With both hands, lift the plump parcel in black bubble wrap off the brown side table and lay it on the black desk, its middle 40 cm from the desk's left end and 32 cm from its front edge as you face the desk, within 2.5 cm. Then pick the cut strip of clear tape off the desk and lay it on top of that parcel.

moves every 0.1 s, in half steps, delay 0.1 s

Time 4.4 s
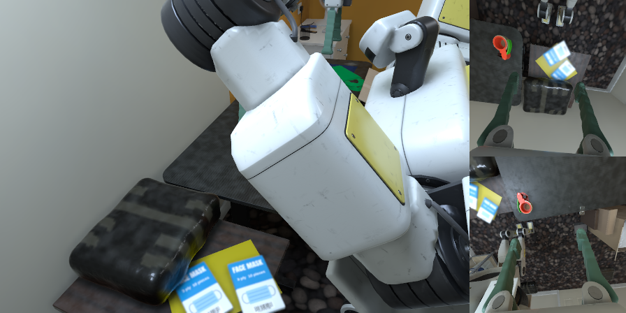C535 R573584522500600500542500591124e644510500 L507599424500600500458500409124e497516351

hold
R500506500 L500506500
R500518500e497518505 L500518500e494520503
R499532502e495534504 L499532502e488538505
R499546502e497544505 L497546501e484550507
R497554501e501546510 L497554501e480554507
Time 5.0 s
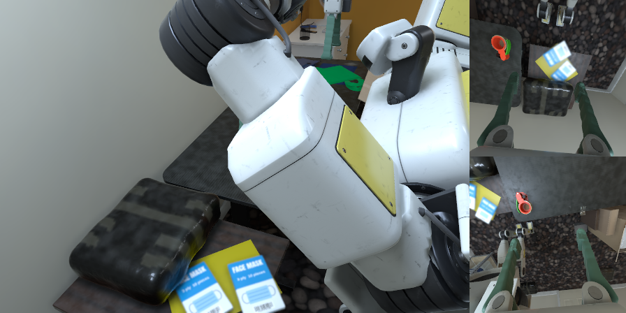C535 R573589522500600500542500591124e643514501 L506604424500600500458500409124e495520351

R500546500500500500500e500544507 L500548500e483550506
R500540500e498540503 L503540499e487546506
R501540498e499540502 L501540498e487546506
R501540498e499540502 L500540500e487546506
R500538500e499540502 L500538500e487546506
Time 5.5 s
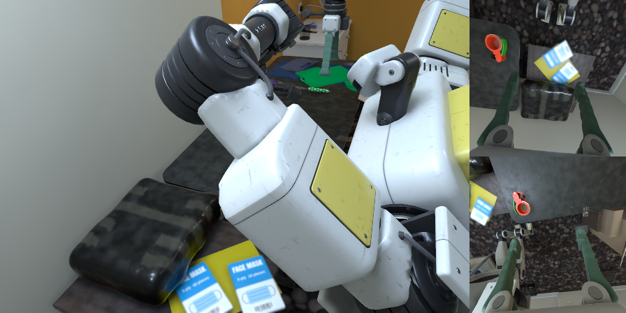C535 R573602522500600500542500591124e644526503 L506617424500600500458500409124e490534353

R500538500e500540500 L500536500e490544506
R500530500e500536493 L500530500e495538501
R503516499e501522491 L501516498e498522499
hold
hold
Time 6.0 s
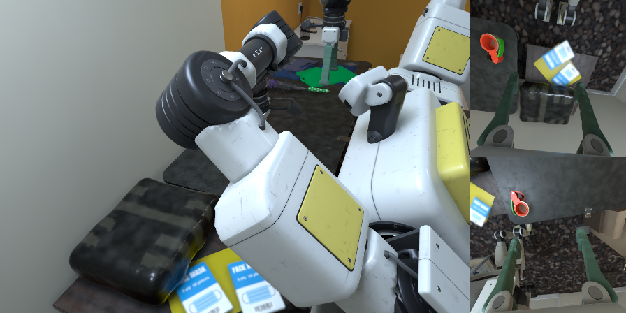C535 R573609522500600500542500591124e644535502 L506624424500600500458500409124e488545353

R500500500
hold
L499502502500500500497
R496504502501500503500 L500502500
R493508505500498507500e512508503 L498502499501500498495
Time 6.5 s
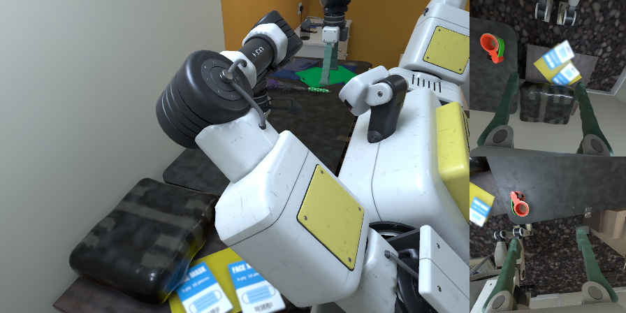C535 R573609522500600500542500591124e644535502 L506624424500600500458500409123e488545354

R484514512500498512500e521512503 L496504500503498499500
R477522516503496515500e529520510 L493506500502496501497e496500491
R466532522505494524500e538540527 L488508500503496499500e498496487
R458538529505494531500 L488510500504496500497e494498483
R453542533505494535500 L487512499504496500500e489502482
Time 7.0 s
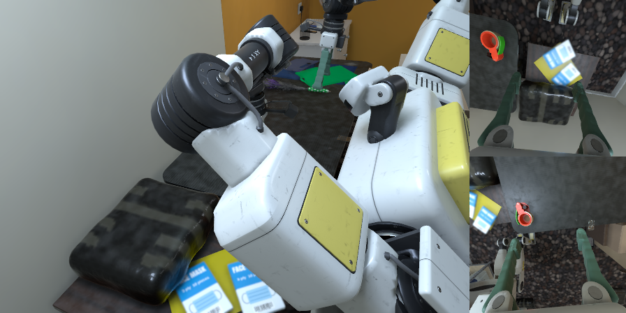C535 R566615526485599502538504592124e650540505 L504626424500600502461502408114e487545352

R449544533504492537500 L484512500504494500500e489502482
R446544533506492538500 L484512500505494499500e487506483
R448544534507492536500 L485512498505494499495
R449542533507492536500e533600540 L485512498505494499500
R450540531506492534500e533576519 L484512500
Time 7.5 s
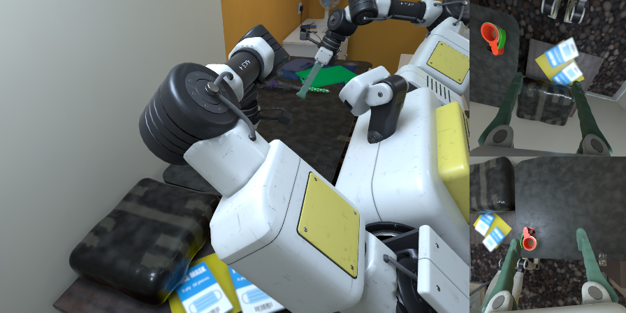C535 R552627535452588503528512595124e661567522 L500629423501600507466507406108e484546347

R452538530506494534500e531570511 L485512498503496499497
R453538528506494534500e530556501 L485510498504494500500
R453538528506494534497e526532492 L487510499504494500497
R454540531506492534500e521530496 L487512499504496500500
R451540532505492535483 L484512500505494499492
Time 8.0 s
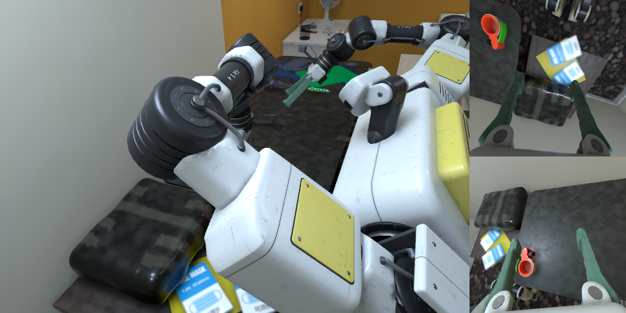C535 R539638543428569502517515597123e668583525 L496632423500599511470510405102e480549344

R445542528504494533500 L479514500505492499500
R438542519504496525479 L476518498507492500492
R430542506502494517500 L471522497508490498500
R422542494498494511478 L467524497511488497491
R414540485498496503500 L463528497511488497500
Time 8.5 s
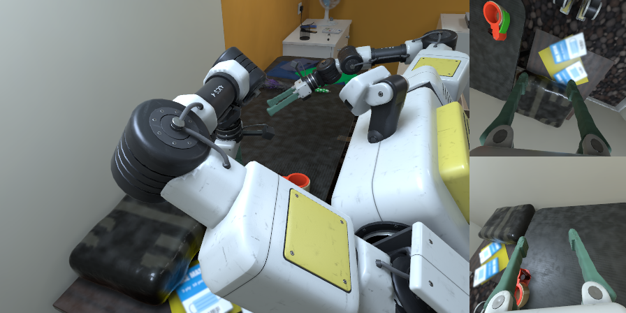C535 R521649547414551497506516598090e663595532 L490637423501598518478517404084e474554339

R409538477497496498479 L460532498514486496485
R405540473496496495500 L454534499516484496500
R406538471496496495481 L449538496517482494480
R406536471496496495500 L443544495518480492500
R408536472495496493480 L437548493519478490480
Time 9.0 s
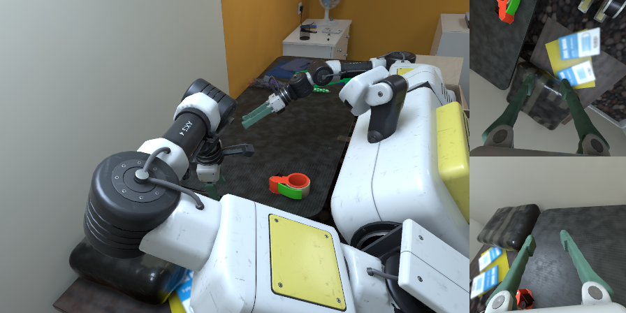C535 R496660540415552491502520598051e640614544 L478647422502595531494531405051e465565327

R408536472495494493500e394554515 L431552495520476489500
R409534473496494495482 L425554494523476488482
R414536473496496495500 L422556492526476487500e482574423
R420536474495496493485 L420554486524474486484e489572424
R427532478497496494500 L419552481525476485500
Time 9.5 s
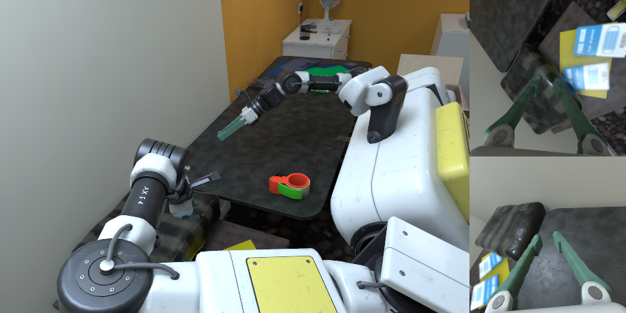C535 R471670532419556484498525597023e612629547 L458661420503586551519549415023e458585309

R432534481496496495482 L416550477525476485482
R440534484496496495500 L415548471524476482500
R446532485497496494500 L412544468524478482500
R450532487497496494500 L412544465524480482500
R451534488494496494500 L412544465525480480500
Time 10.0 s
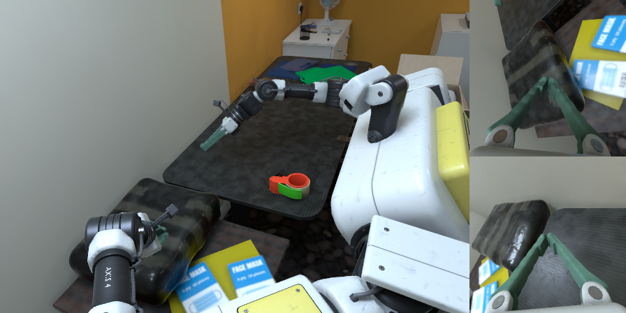C535 R454679527423560477495529596000e590635544 L434675412503572569545560434000e458605290

R450534490494496494500 L410544464525480480500
R451532488497496494500 L410544464524482479500
R451532488497496494500 L413544463525482477500
R451532488496496495500 L413544463525484477500
R453536485495496493500 L415546467523484476500
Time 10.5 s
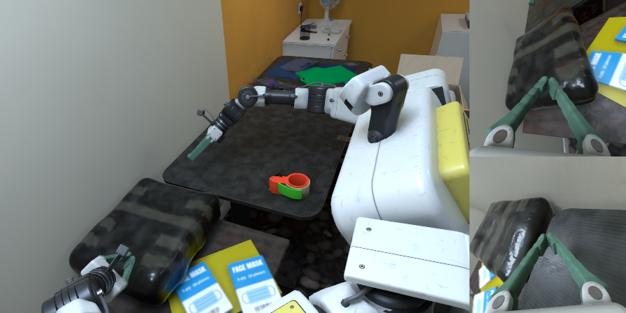C535 R440688524428563471492534594000e572637537 L410687402503554584568561458000e461621284

R454534483495496493500 L423546474523484476500
R457536478495494493500 L438548483522486478500
R465538473495494493500 L455546490521488480500
R472536472495496493500 L470542499517490482500
R480530475495496493500 L485534503512492486500
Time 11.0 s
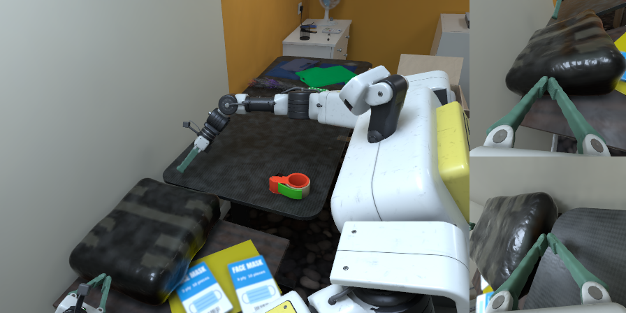C535 R429698518435566463489540591000e552635525 L393699396503535594583551478000e460637295

R487522479497496494500 L494524506508494491500
R493512484499498495500 L500518507506496494500
R498506492
R499502497500500500500
hold
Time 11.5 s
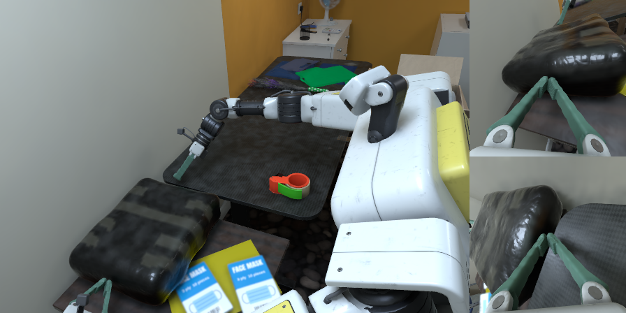C535 R427703513438568460489543590000e542633517 L392705397502529596587546484000e462645301

L500500500
R500502500 L500502500
R498506496 L501506503
R496512491 L503512506
R493520484 L505520512
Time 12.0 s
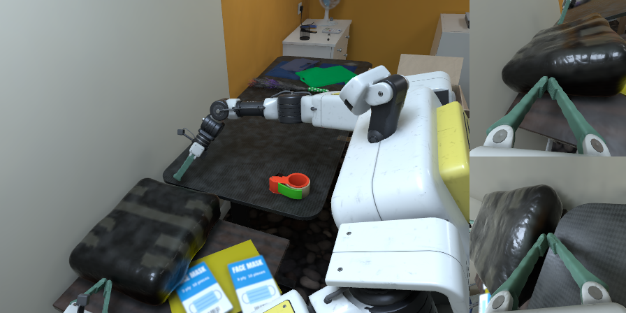C535 R426703513438568460489543590000e542634517 L392705398502529596587546484000e462645301

R491524479 L506526517
R488520472501500498500 L509524524
R488514470 L510516527
R486516464 L508512530
R489504475 L507506527
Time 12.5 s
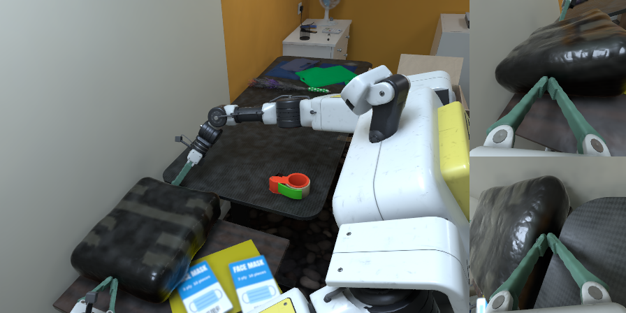C535 R424708507439569461489542590000e540636514 L393710402501529596587546485000e462649305

R496490475 L510492522
R498474476499500502500 L512474516
R502452476498500503500e531496534 L512452511502502501500
R510430475500500504500 L515430506
R516408477499502506500 L519410507503502502500
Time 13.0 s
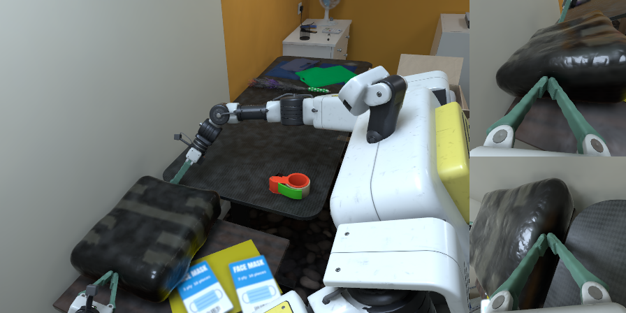C535 R425701504438568462491542591000e545637518 L395704404501529596587546484000e462646301

R519400479498504508500 L520398505505502503500
R519402479498504508500 L520400505
R516412480499504506500 L519408507503502502500
R513430482499502506500 L517430507503502502500
R509454484 L512452507
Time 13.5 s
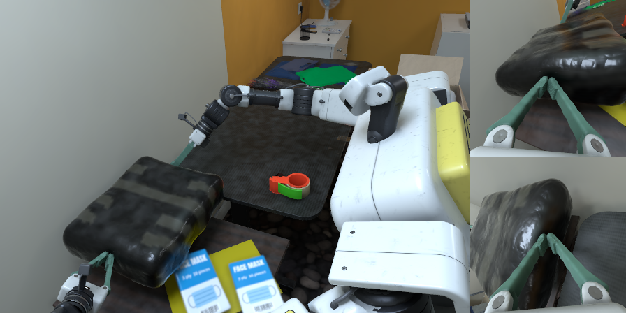C535 R430678502432565467494540591000e556634529 L398680402501528596586549485000e463636287

R503476488498500503500 L508476509
L506488510
R497496489497498501500
hold
hold
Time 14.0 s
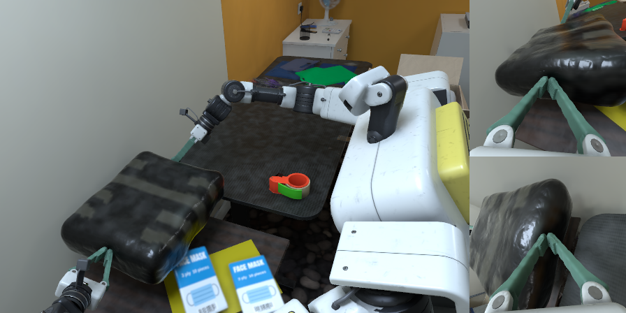C535 R431674501431564467494540591000e558633531 L399676402501527596586549485000e463633284

R501486487 L507484511
R504474486499500502500 L510472510503502499500
R508456486500500504500e510484510 L514454508504502500500
R511440485500500504500e509474512 L518440506
R513424485501500505500 L522424506
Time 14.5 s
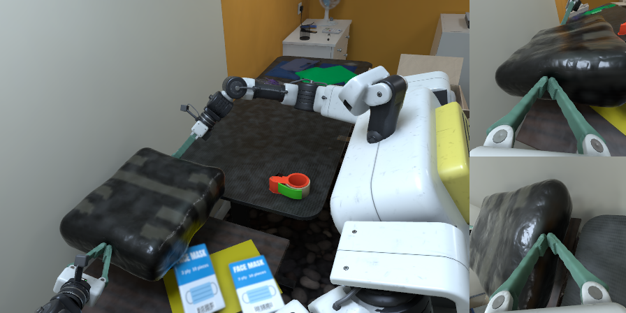C535 R433668501430564468494540592000e559631532 L400670402502526597586549485000e463632283

R516416484501502505500 L525414505503502499500
R519410483500502507500 L525410505
R521408484500500507500 L527410506505504499500
R520410486501500505500 L527410506
R519410488501502505500 L526408508
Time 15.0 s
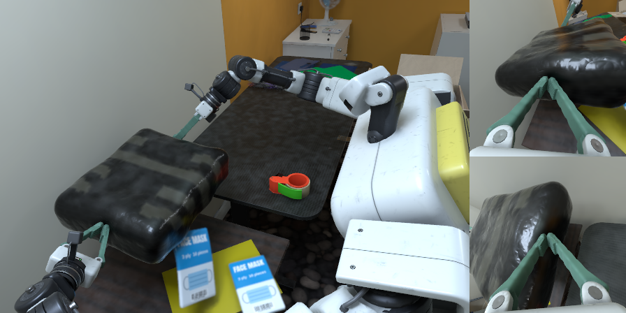C535 R438646499426561471494537593000e563624536 L405649400503524597586548486000e465624276

R520410486500502507500e507458508 L526410508503502499500
R521412487500502507500 L527412509505502499500
R520422489501502505500 L526420508
R514432487501500505500 L521432508503504499500
R509452489 L518452508
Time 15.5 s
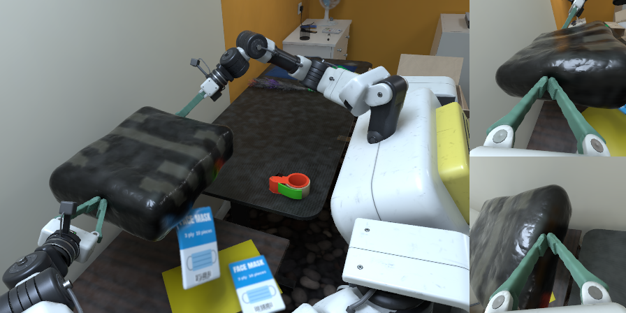C535 R444625499423558475495534594000e565614538 L410627400503522597587548486000e466618272

R505468491499500502500 L515468511
R502482489499500502500 L510480510
hold
R497494489
L507496508
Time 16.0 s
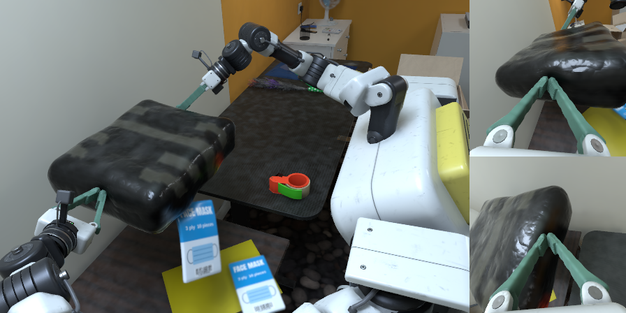C535 R446620498422558475495534594000e566610538 L412622400504522597587548485000e466615272

R499494490
R502492497 L510494515
R509492505 L515494525
R516492521501500503500 L525492540504502500500
R526490536 L533490554
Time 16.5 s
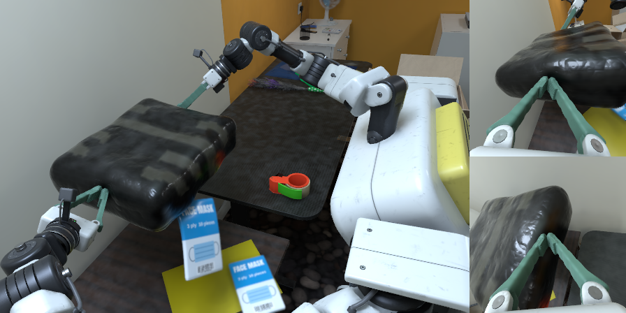C535 R447620501422558476495533594000e567610539 L413622402505521598587548485000e466615272

R535488551500502504500 L542488571
R543486566500502504500 L550484585503502499500e483502537
R550486577502502504500 L558482596505502499500e477500547
R552484581502502504500 L560482600e479508552
R554484582501502505500 L562484601505502499500e476510562
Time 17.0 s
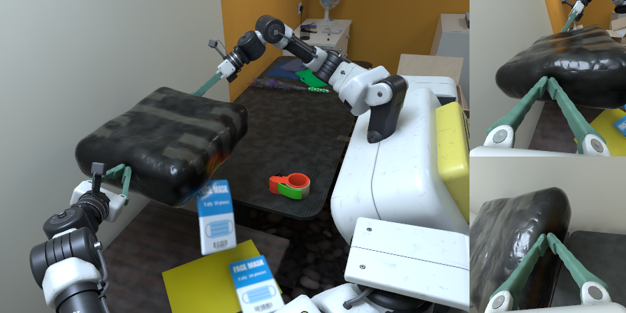C535 R458617520420556479497531595000e580611544 L424619422506519598587547486000e462616280

R553482584501502505500 L562484601
R553486584501502503500 L561484602504502500500
R553484584502504504500e554488511 L563482603505502499500
R554486582502504504500e556492507 L565484600505502499500
R555484580502502504500e551490504 L566484598
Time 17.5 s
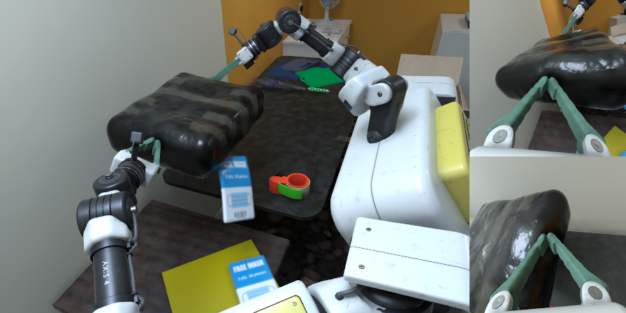C535 R473614545418554483499528596000e597610548 L438616447508516598587547486000e456618297

R558486580502502504500 L567484596505502499500
R562488577502502504500 L570488594
R565492572502502504500 L574492592505500499500
R567492571502504504500 L579490587505502499500
R571494569502504504500 L582492587
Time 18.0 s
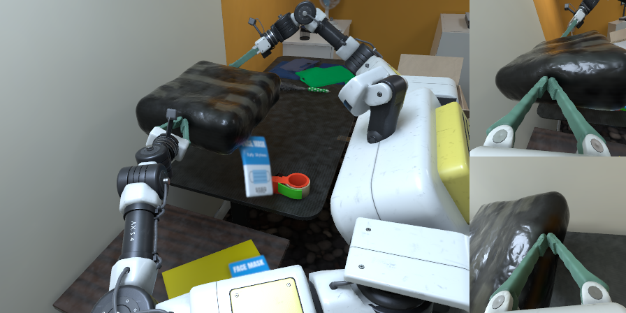C535 R490612568416552487501526597000e610608549 L455614471509513599588546486000e454620318

R574494568502502504500 L583494585504502500500
R574496568502502504500e541486496 L583494585505502499500e512504588
R571496569502502504500e538480494 L583494585e516502588
R572494567502502504500e531476495 L584492583505500499500e521502591
R572496567501502503500e521472496 L584496583505502499500
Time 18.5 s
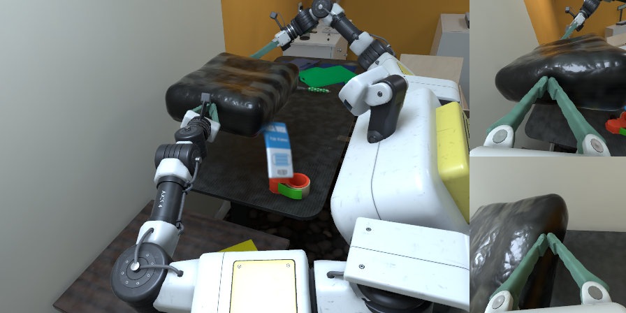C535 R510612590414550492504523597000e621605548 L475614492511510599588546486000e456621339

R570498566501504503500e513470494 L582498582
R569502565502504504500e504470493 L581500579505500499500
R563506555e497470498 L574502571505500499500
R554508543502502501500e488472497 L565510559
R545510538502502501500e477466496 L558508552503502499500
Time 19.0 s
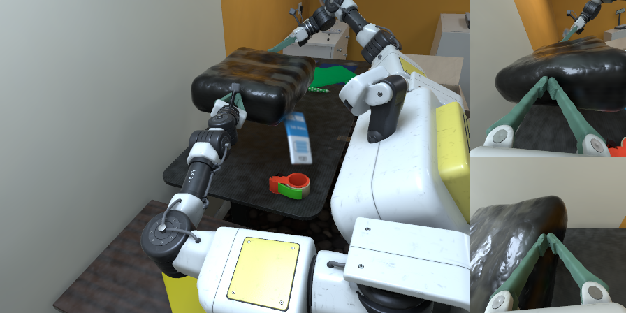C535 R530614608412548495506521598000e623597547 L494615512511507599588545486000e463623361

R539512532e472462496 L552512546
R533512526e471466497 L546512540504500498500
R533512524501502503500e467478497 L543514534
R531510523 L541512533504500500500
R530518524 L543518537504502500500
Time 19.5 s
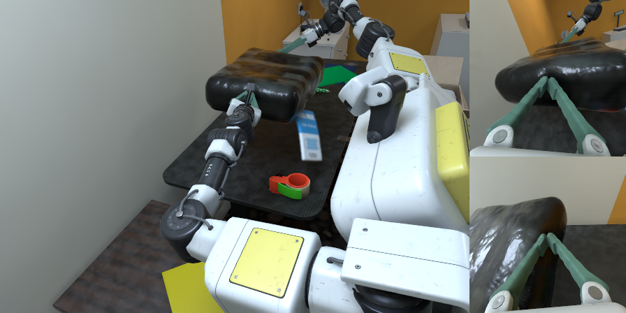C535 R541619618412547498508519598000e616589546 L505620521512506599588545487000e469627372

R537534528499500502500 L548538541
R536550530501502503500 L547550543
R524560526 L535558539503500499500
R507562520 L519560532
R486562513 L498564524
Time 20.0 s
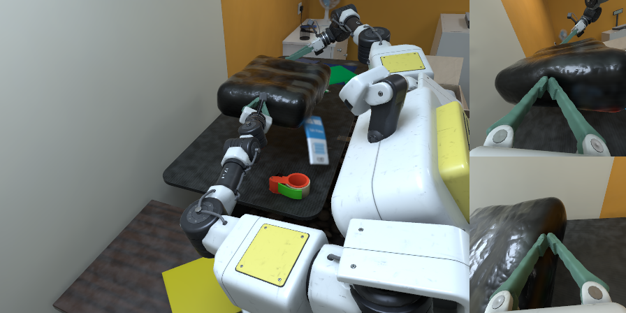C535 R550632627411547499508518598000e616593547 L514633530513505599588545486000e477634380

R469562510 L482562519
R462558510 L474554522
R459548511 L473548523
R462538510 L475536523
R466528506 L481528517
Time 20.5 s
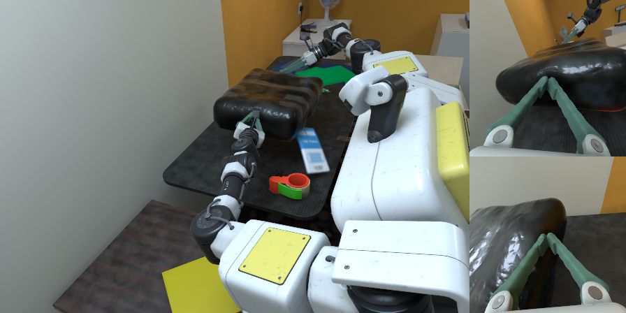C535 R543648631412547499508518598000e611604549 L506649534513505599588545486000e482641382

R474518501 L489516515
R480510498 L497506512
L504500509
hold
hold
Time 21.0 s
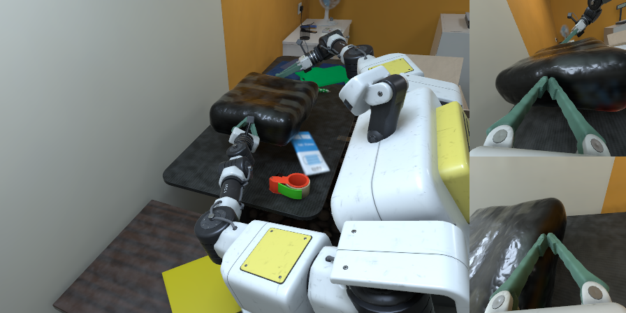C535 R539652633411546499509518598000e607608549 L503654536513505599588545487000e484643383

R494510490 L510504503
R496526486 L512520500
R498546483 L514544496
R500562479 L516560493
R502566476 L517564491
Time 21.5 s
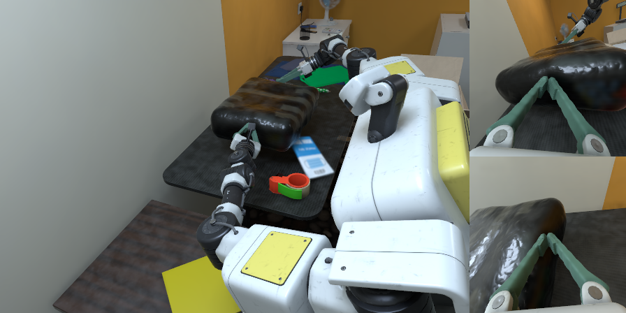C535 R540660631411546500509518598000e609611549 L504662534513505599588545487000e484647382

R502562476 L517560491
R501554478 L516552493
R500546479 L513542494
R498540480 L512538495
R498536480 L511534497
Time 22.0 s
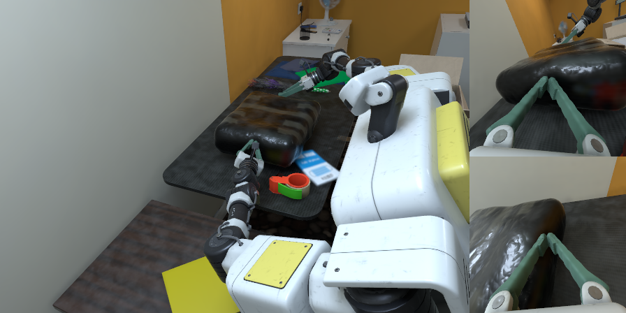C535 R542676627411546500509518598000e614620549 L506678530513505599588545487000e488656379

R497528482 L512524500
R495516485 L511512502
R493506489 L509502505
L508498507
hold
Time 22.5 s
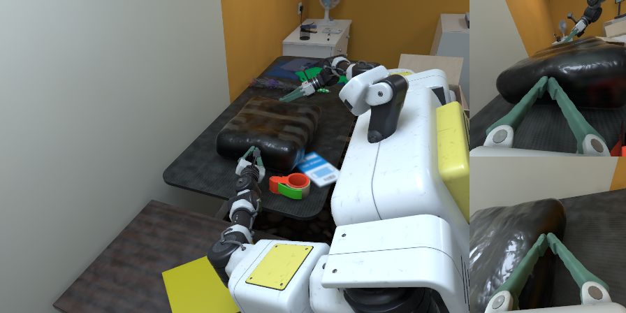C535 R543681626411546500509518598000e615624548 L506683529513505599588545487000e489660378

hold
R496498495 L505494503
R501498503 L501494494
R509496512500498500500 L496492486
R519492518502498501500 L491488479
R535490523507500500500 L489484475
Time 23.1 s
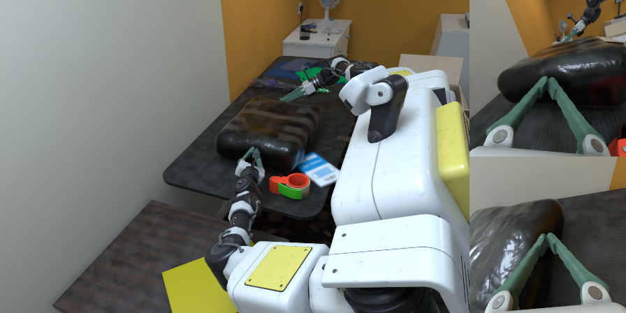C535 R544681628411546499508518598000e613624548 L506683527513505599588545487000e488660376

R550490525514500499500 L488482472
R562492517522498499500 L493474480
R568496510527496497510 L494468490500502500512
R570496503530496496506e555490493 L496466495
R565496499531498495509e536492498 L498466496500500500536
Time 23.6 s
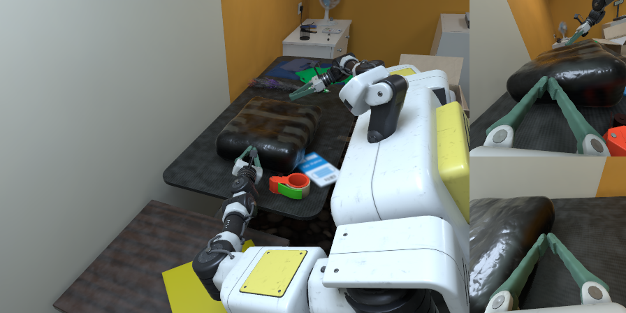C535 R558679632412547505506502600000e621622548 L504677521513504599588545486000e481657370

R560500493528498495500 L496472491
R554502483524496495500 L491474483
R550502478522496494500 L490478481
R535502479516494496500e499496502 L493482484
R515502486e513500498 L495492493
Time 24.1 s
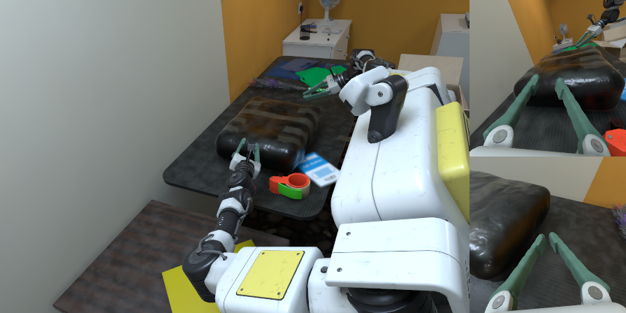C535 R574679630414548516504476597008e624621548 L502669518513504599588545486036e477654367

R503502495501498498500e518502497 L499498497
Re516504496 L500500500
L500500500
Re514504496
R500500500
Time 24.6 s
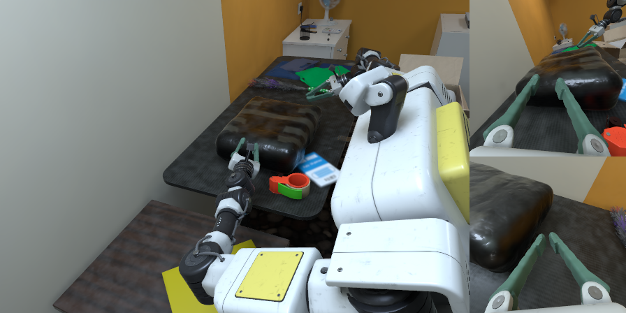C535 R576679629414548516502473596008e627622547 L502668517513504599588545486036e476653366

Re514506496
hold
Re514506496
hold
Re515506495
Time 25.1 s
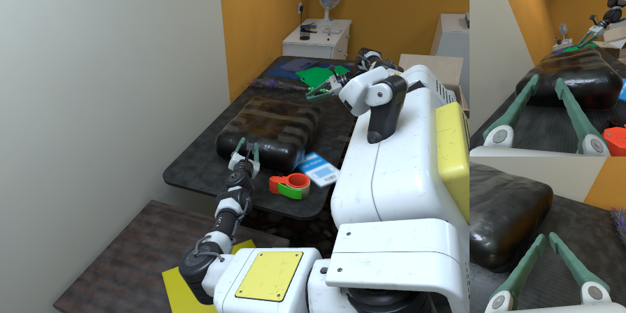C535 R576679629414548516502473596008e631623546 L501668517513504599588545486036e475653366

hold
Re515506495
hold
Re515506495
hold
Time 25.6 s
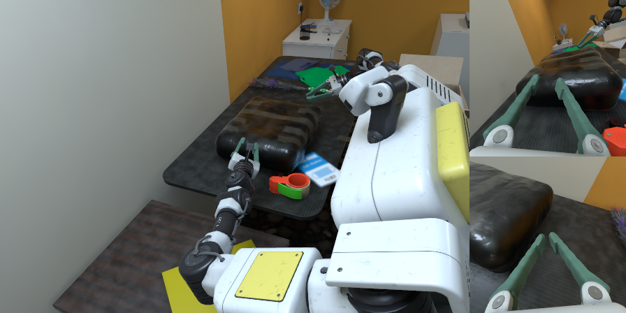C535 R576679629414548516502473596008e634624545 L501668517513504599588545486036e476653366

Re514504496
hold
Re515504495
hold
Re515504495
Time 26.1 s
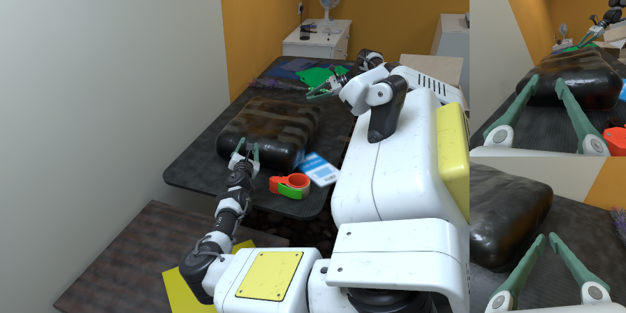C535 R576679629414548516502473596008e638625544 L501668517513504599588545486036e476653366

hold
Re515502495
hold
Re515500495
hold
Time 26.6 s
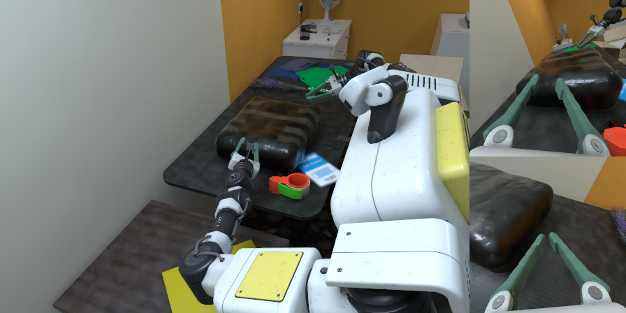C535 R576679628414548515502473596008e641626543 L501668517513504599588545486036e475653366

Re512500495
hold
Re512498495
hold
Re515498495
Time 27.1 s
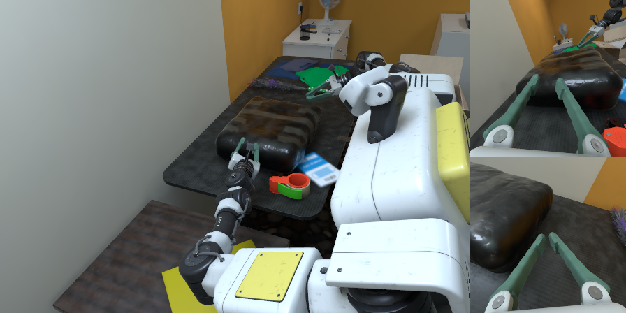C535 R576679629414548516502473596008e645626542 L501668517513504599588545486036e476653366

hold
Re512496495
hold
Re509496496
hold
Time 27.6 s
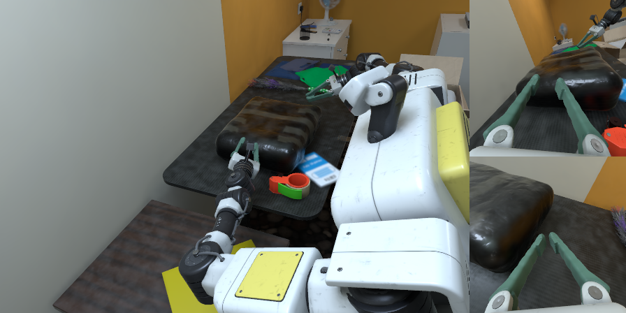C535 R576679628414548515502473596008e647625541 L501668517513504599588545486036e476653366

R500500500e510496494
Re512494495
hold
Re509494496
hold
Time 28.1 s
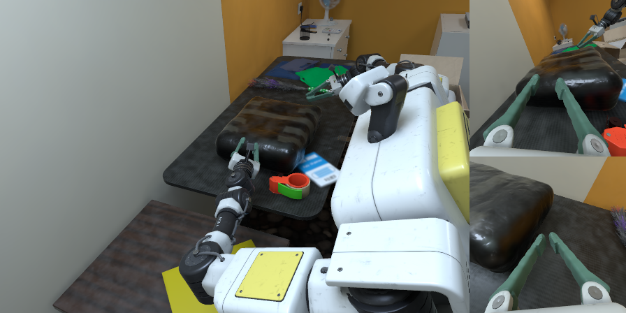C535 R576679629414548515502473596008e650623540 L501668517513504599588545486036e476653366

hold
Re508494498
hold
R502502497503500499505 L499498497500500500514
R518504485510498499500 L493492484
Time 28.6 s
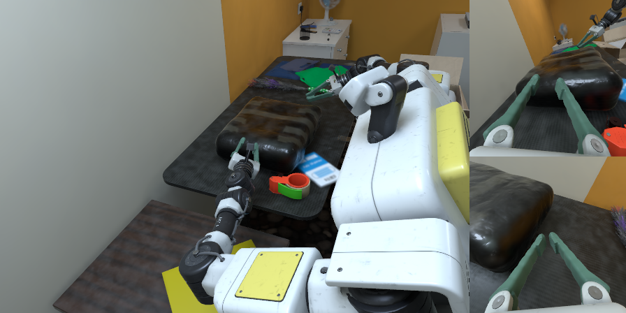C535 R576679629414549515502473596008e652622539 L502668517513504599588545486036e476653366

R543508470519498495500 L484482468
R558510455525496493505 L482476459
R569512445529494494500 L482478459
R575516439533494491505 L483484465
R578516437534496490500 L488490477
